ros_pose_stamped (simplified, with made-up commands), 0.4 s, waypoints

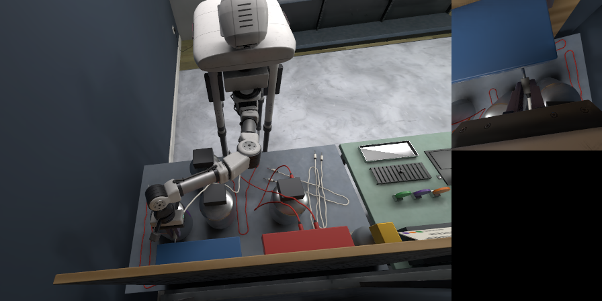R 821 -352 1073, 31 0 -95, 0 -100 0, 15. Base. Camera 1007 -96 1910, -54 -3 -84, 8 99 -9
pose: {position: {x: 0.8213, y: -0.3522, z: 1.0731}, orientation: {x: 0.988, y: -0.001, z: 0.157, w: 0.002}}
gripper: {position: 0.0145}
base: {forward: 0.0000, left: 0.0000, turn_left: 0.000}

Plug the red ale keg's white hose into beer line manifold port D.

pose: {position: {x: 0.8468, y: -0.3521, z: 1.0725}, orientation: {x: 0.987, y: 0.000, z: 0.158, w: 0.002}}
gripper: {position: 0.0005}
base: {forward: -0.0001, left: -0.0001, turn_left: 0.000}
